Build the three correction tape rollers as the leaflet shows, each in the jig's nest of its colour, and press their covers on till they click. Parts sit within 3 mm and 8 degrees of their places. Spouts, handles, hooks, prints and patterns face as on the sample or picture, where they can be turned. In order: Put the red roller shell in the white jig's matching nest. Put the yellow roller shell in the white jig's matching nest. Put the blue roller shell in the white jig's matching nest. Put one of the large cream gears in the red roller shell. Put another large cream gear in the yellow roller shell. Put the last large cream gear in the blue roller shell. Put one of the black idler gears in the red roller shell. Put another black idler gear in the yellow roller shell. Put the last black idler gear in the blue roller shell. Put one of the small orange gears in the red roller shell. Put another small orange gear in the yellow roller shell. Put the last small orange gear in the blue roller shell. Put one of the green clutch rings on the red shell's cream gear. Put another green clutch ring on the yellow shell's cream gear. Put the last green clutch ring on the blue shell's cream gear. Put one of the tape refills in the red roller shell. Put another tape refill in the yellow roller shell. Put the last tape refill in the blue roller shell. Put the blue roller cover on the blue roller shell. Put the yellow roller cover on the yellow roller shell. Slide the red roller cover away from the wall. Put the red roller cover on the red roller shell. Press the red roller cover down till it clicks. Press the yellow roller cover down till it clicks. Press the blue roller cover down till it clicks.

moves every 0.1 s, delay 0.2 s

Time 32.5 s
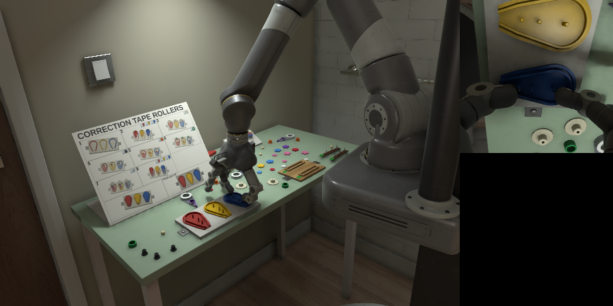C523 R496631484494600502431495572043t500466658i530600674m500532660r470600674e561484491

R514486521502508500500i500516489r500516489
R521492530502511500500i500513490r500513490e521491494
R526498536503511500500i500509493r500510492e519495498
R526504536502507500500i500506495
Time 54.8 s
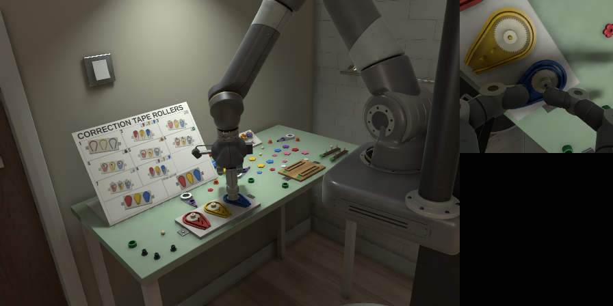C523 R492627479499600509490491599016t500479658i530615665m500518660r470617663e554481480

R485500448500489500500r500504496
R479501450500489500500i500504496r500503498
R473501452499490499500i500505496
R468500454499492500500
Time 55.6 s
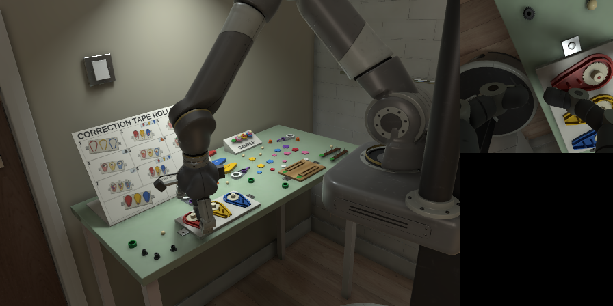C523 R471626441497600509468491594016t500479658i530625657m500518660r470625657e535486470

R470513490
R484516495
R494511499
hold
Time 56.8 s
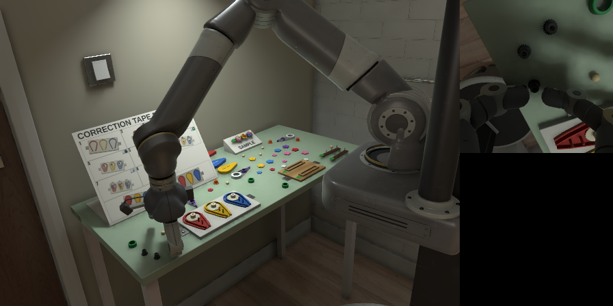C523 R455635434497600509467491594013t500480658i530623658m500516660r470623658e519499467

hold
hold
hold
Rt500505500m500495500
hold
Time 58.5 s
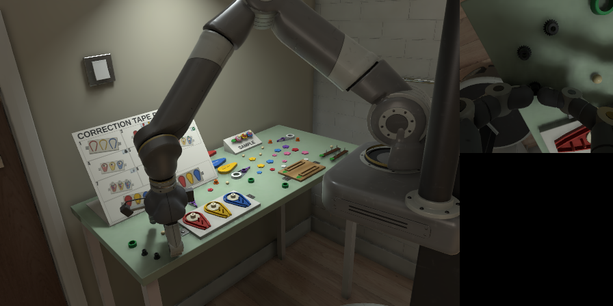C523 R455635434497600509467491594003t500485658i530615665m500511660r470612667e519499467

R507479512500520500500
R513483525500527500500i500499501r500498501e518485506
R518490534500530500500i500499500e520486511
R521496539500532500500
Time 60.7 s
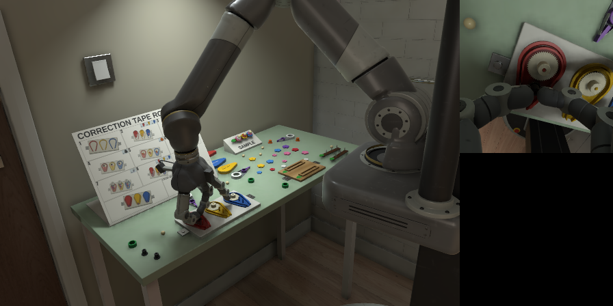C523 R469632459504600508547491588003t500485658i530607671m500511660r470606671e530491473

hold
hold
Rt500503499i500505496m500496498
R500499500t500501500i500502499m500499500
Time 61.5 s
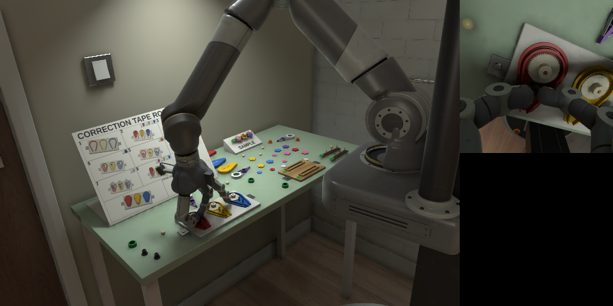C523 R469633459504600508547491588004t500484658i530607671m500511661r470606671e530491473

R482486495i500512491m500504500r500513491e497502498
R468487490i500512491r500514490e487509496
R457493484i500510492r500511492e477517494
R456498478i500507494r500507494e472522490
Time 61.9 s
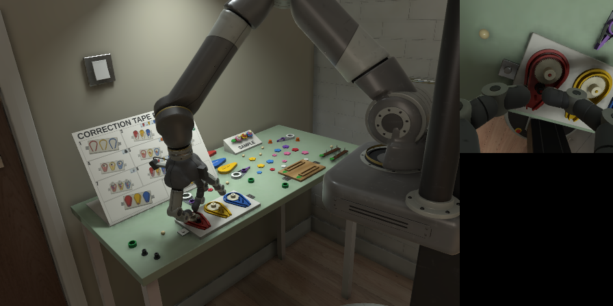C523 R461627457504600508547492588012t500481658i530617663m500516661r470617663e529492472

R469500465500499500500r500504497e476516483
R485501453500498501500r500501499e483508478
R494503450501497501500r500504496e486506477
R497507455500497501500r500503497
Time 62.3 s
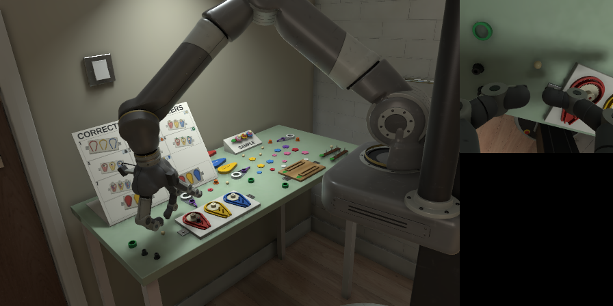C523 R447626442504600507546491588013t500481658i530624658m500517661r470622659e518499466

R498513469
R500516483500499500500r500504497
R500510494
R500503498r500502498
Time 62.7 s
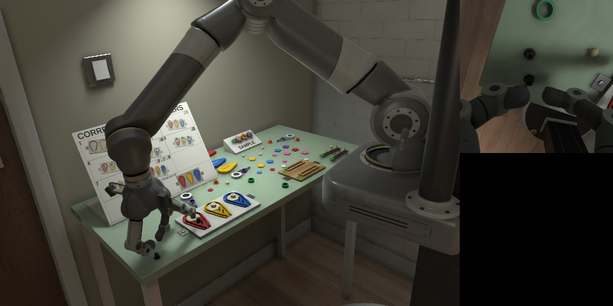C523 R446631428504600508543491590013t500481658i530624657m500517661r470623659e513503459

hold
hold
R500504500
R500508500
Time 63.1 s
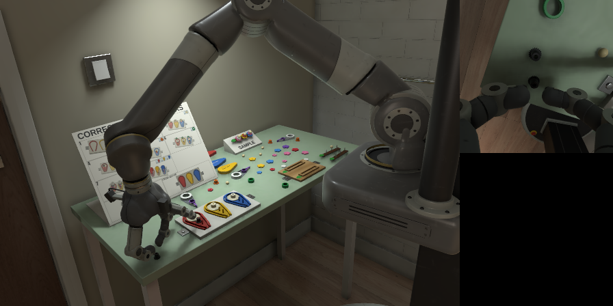C523 R446632427504600508543491590013t500481658i530624657m500517661r470625657e512503458

R500509501
R500507500
R501504500
R500503500
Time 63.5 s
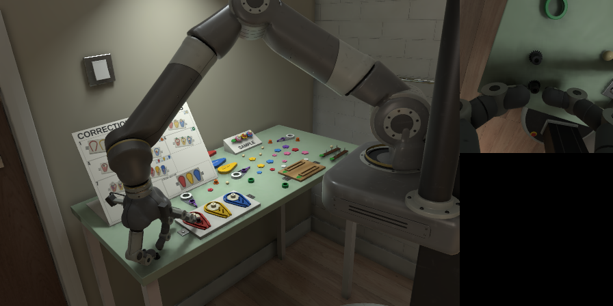C523 R446636427504600508543491590013t500481658i530624657m500517661r470625657e511505458

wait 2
R501500500
hold
Rt500505500m500495500
Rm500494500
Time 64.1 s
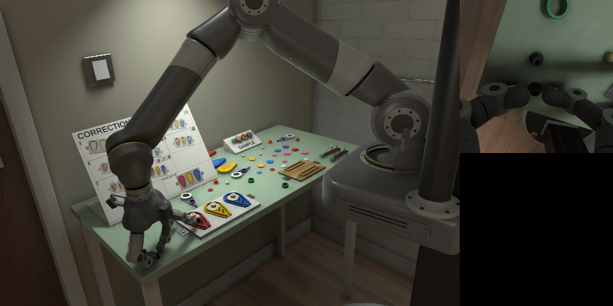C523 R446637427504600508543491590013t500481658i530624657m500517661r470625657e511505458

Rt500505500
Rt500504500m500494500
Rt500500499m500498498
Rt500501498i500496503m500495497r500495504
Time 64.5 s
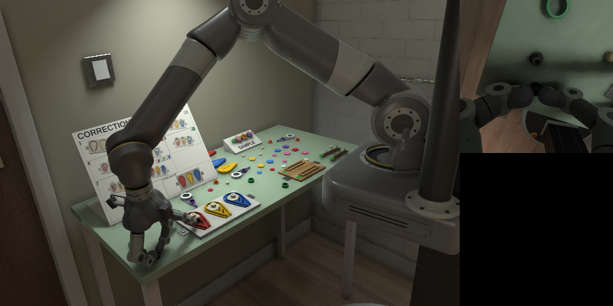C523 R446636427504600508543491590004t500485658i530624657m500512661r470625657e511505458

Ri500493506r500493506
Rt500503498i500492506r500493506
R500499500t500503499i500492506r500492506
R500494501i500492506r500492506
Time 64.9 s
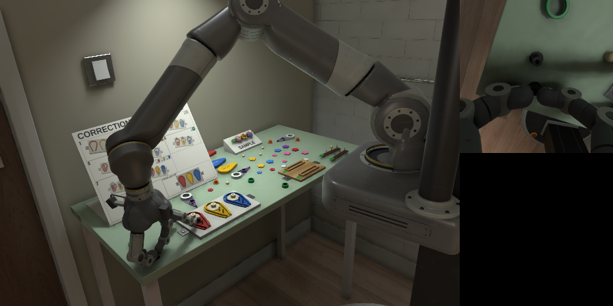C523 R446636427504600508543491590003t500484658i530618662m500511660r470619662e511505458

R501487502i500492505r500492505
R506478507i500492505r500493505
R512472515
R523479528r500496503e526477518
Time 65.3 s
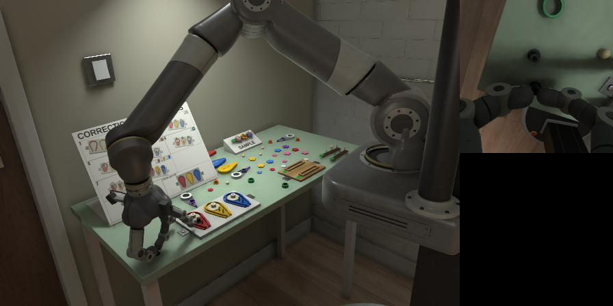C523 R447631429504600508543491590003t500485658i530608669m500511660r470610668e514502459

R530491538500501500500e527480522
R529498537500506500500e523484518
R526499532500512499500
R526500532500519499500
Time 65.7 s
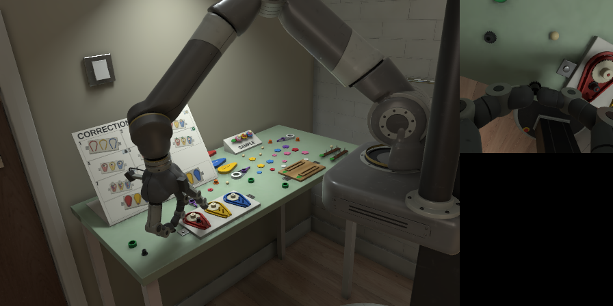C523 R458625443503600508546491588003t500485658i530606670m500511660r470606671e525492466

R529501537500526499500
R532500540500530500500
R532500540500530500500
R528501535500526500500e519492510
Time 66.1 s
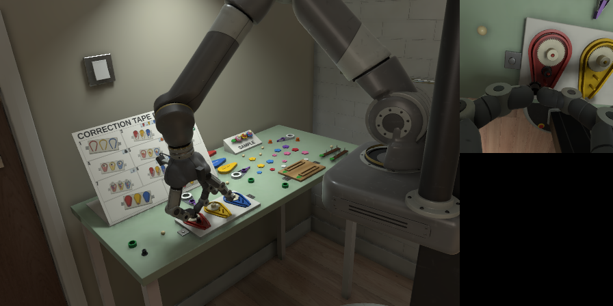C523 R471626458506600506575492566003t500485658i530606670m500511660r470606671e535486470

R522503528500520499500
R515506519500513499500
R509508510500506500500
R503506504500502500500
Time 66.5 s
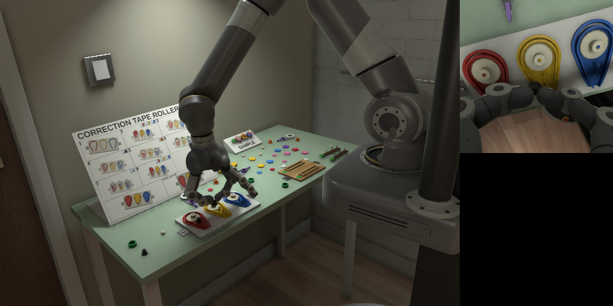C523 R482627470508600503592492539003t500485658i530606670m500511660r470606671e541484473

hold
R500500500
hold
hold
R500501499
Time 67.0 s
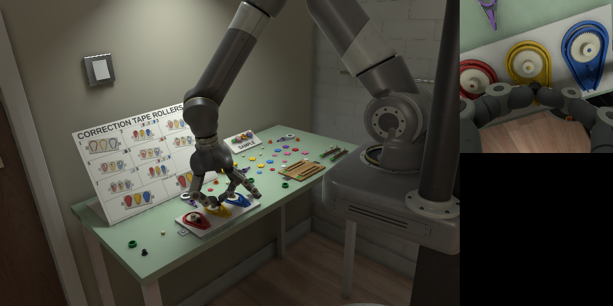C523 R483629471508600503592492537003t500485658i530606670m500511660r470606671e541484474

R501502499
R501503499
R500504500
R500506500
R500508500
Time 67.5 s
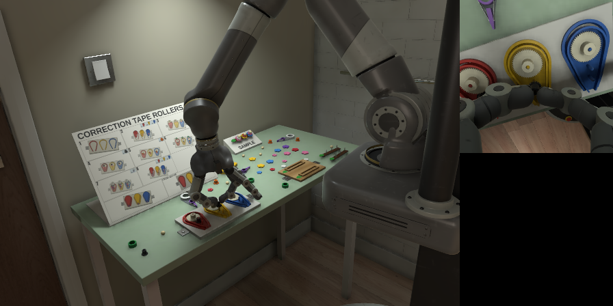C523 R483630471508600503592492537003t500485658i530606670m500511660r470606671e540485474

R500507500
R500505500
R500503500
hold
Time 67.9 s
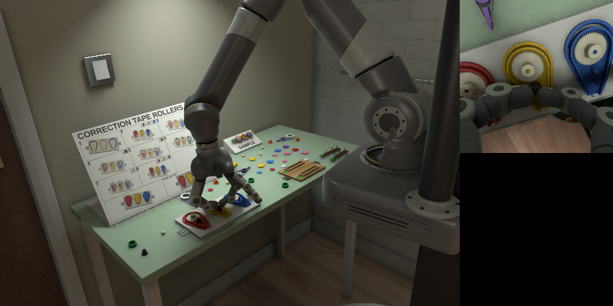C523 R483633471508600503592492537003t500485658i530606670m500511660r470606671e538486474

hold
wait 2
Rt500502499m500498499
R500499500t500501500m500499500
R500498500t500499500m500501500
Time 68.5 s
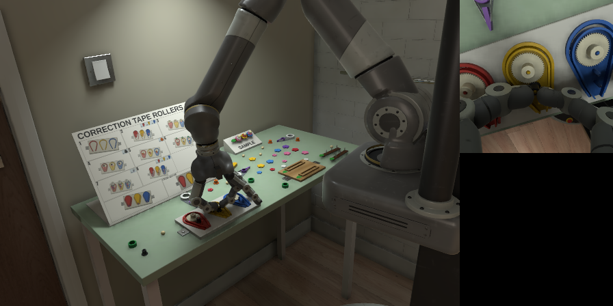C523 R483633471508600503592492537003t500485658i530606670m500511660r470606671e538486475

R500497500t500497500m500503500
R499493499t500495500m500505500
R496488496500499500500t500497500i500508495m500505500r500508494
R485485486500495500500i500513491r500513491
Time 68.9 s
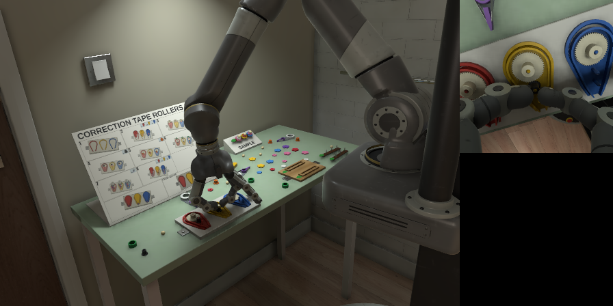C523 R483631471508600503592492537007t500483658i530606670m500513660r470606671e539485474

R473487476500492500500i500514490r500514490
R465493468500489499500i500511492r500511491e480511493
R460498464500488500500i500507494r500507494e473516493
R458500462500488500500e471518490
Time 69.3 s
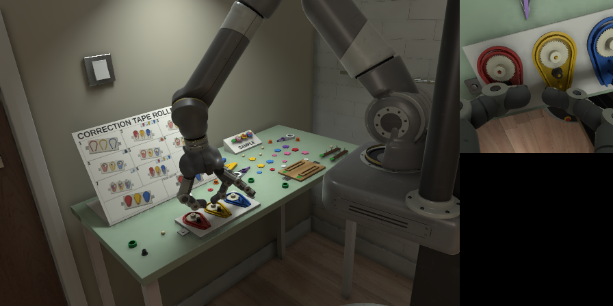C523 R472626462508600504588491547012t500481658i530621660m500516660r470620661e535487471

R459500462500487500500i500502498e471520487
R459501462500487501500r500501499e472521485
R459501463500488501500e473521484
R461502465500488501500e473523483
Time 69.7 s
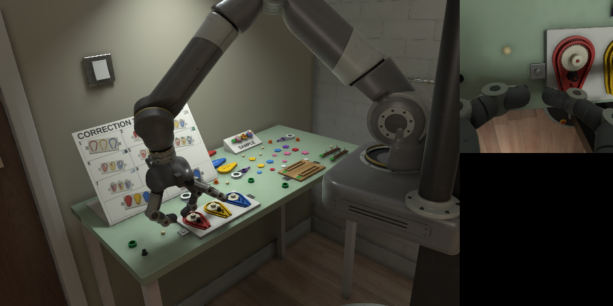C523 R453626445507600505577491563012t500481658i530625657m500516660r470624657e522496466

R465506469500489501500e475523484
R477513479500493501500e481521489
R488517489500496501500
R496511496
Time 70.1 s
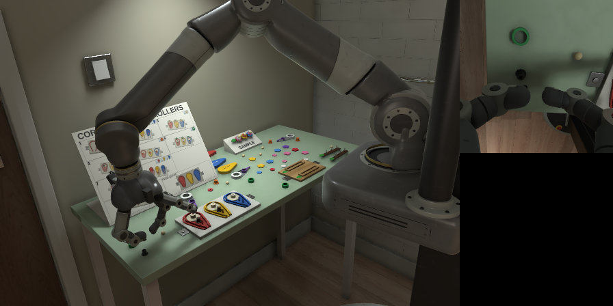C523 R439629432507600507566490574012t500481658i530625657m500516660r470624657e511506459

R499503499
hold
R500500501
hold
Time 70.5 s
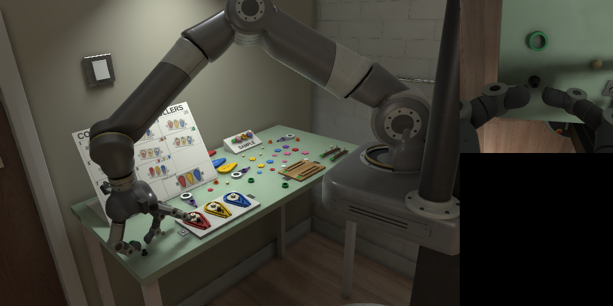C523 R438632431506600507565491575012t500481658i530625657m500516660r470624657e509508458

hold
R500503500
R500507500
R500509501
R500508501
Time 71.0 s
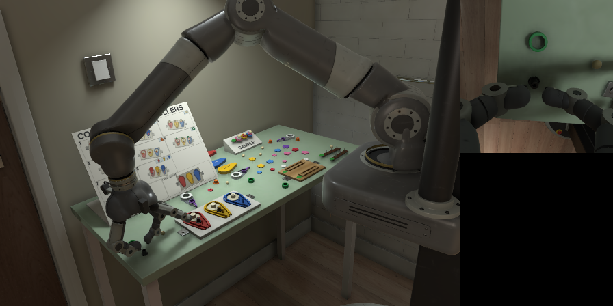C523 R437633431506600507565491575012t500481658i530625657m500516660r470624657e508509458

R500505500
R500503500
hold
hold
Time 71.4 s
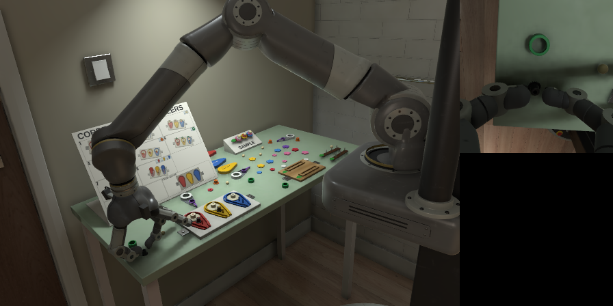C523 R437636431506600507565491575012t500481658i530625657m500516660r470624657e508510458

hold
Rt500505500m500495500
hold
Rt500505500m500495500
Rt500504500m500495500
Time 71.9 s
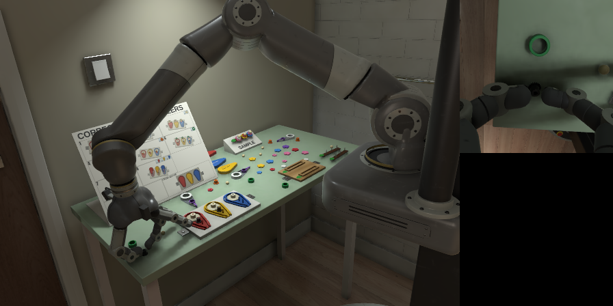C523 R437637432506600507565491575006t500484658i530625657m500513660r470624657e508510458

Rt500500499m500498499
Rt500501498i500495505m500496497r500495504
Ri500493506r500493506
Rt500502499i500493506m500496498r500493506
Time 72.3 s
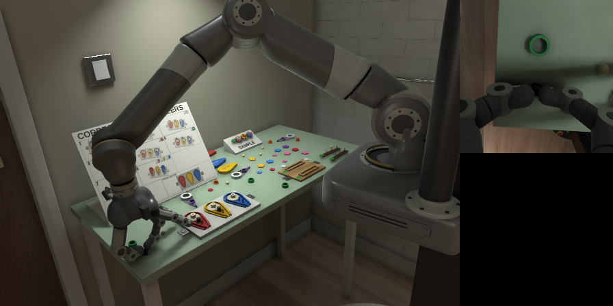C523 R437636432506600507565491575003t500485658i530624657m500511660r470624658e508510458

R500497500i500492506r500492506
R501491500i500492506r500492506
R502481502t500503499i500493505r500492506
R505469504i500494504r500492505
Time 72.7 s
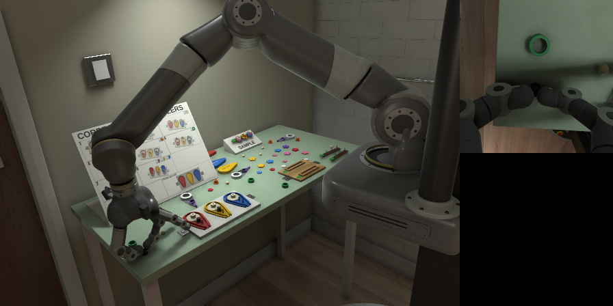C523 R437636432506600507565491575003t500485658i530616664m500511660r470615664e508510458

R513467511
R525473522i500496502r500497501e526473515
R535483532i500496502r500498501e530473520
R539493536e530476519
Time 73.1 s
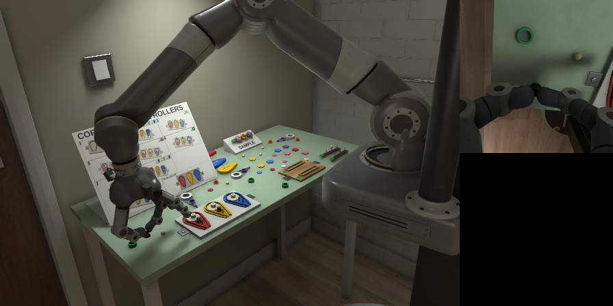C523 R443622437505600507565491575003t500485658i530609669m500511660r470606670e517499461

R541499536499501499500
R541501537499504500500
R541500538499507500500
R541499538499508500500
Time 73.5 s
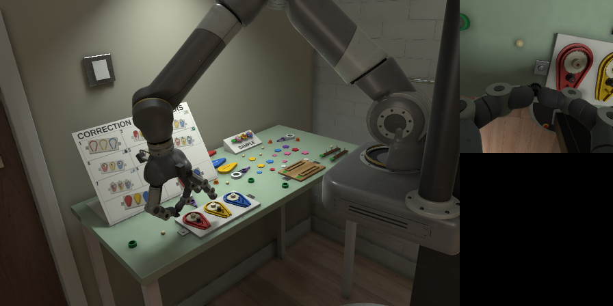C523 R461621452505600506567493574003t500485658i530606670m500511660r470605671e531488468

R540500537499508500500e532484511
R541500537499509500500e531486510
R541500537499509501500e531487507
R540500537500508501500e530488505
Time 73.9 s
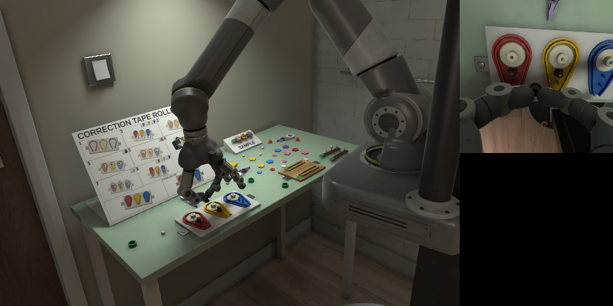C523 R480621469504600503576495565003t500485658i530606670m500511660r470605671e546481473

R535505532500508500500
R527513523499507500500
R516518514500504500500
R507517507500502500500
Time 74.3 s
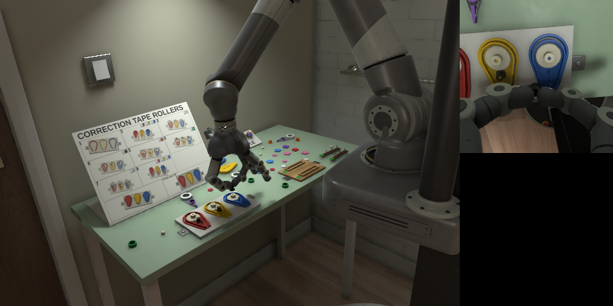C523 R494622481503600502583496556003t500485658i530606670m500511660r470605671e555477474

R502512502
hold
hold
hold
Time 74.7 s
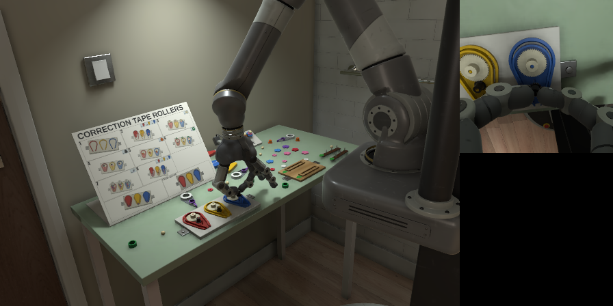C523 R497629484503600502584497554002t500485658i530606670m500511660r470605671e553480478

hold
R499501500
R499502500
R499503501
R500504501
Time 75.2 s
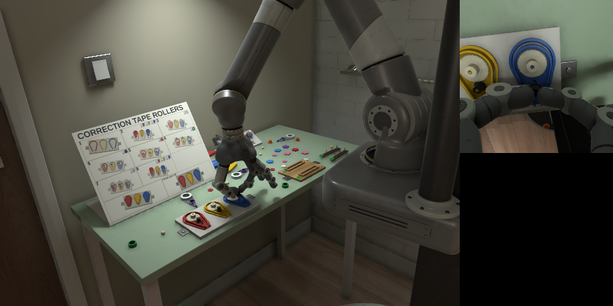C523 R497629484503600502584497554002t500485658i530606670m500511660r470605671e553480478

R500506500
R500508499
R500507500
R500506500
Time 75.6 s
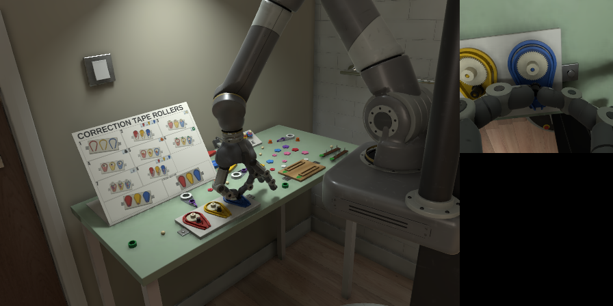C523 R497631484503600502584497554002t500485658i530606670m500511660r470605671e552481478

hold
hold
hold
Rm500498499
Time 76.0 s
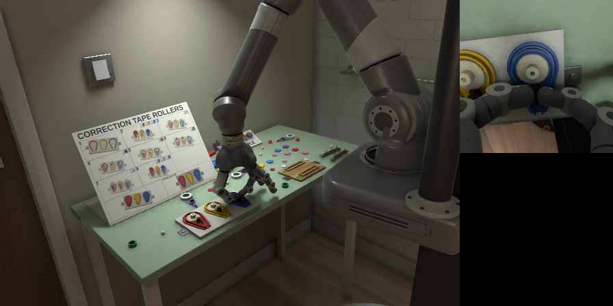C523 R497633484503600502584497554003t500485658i530606670m500511660r470605671e550482479

R500499500t500501500m500499500
Rt500499500m500501500
R500497500t500497500m500502500
R500492501t500496500m500504500
R501485503t500495500i500508495m500506500r500508495
R505477510t500497500i500513492r500513491
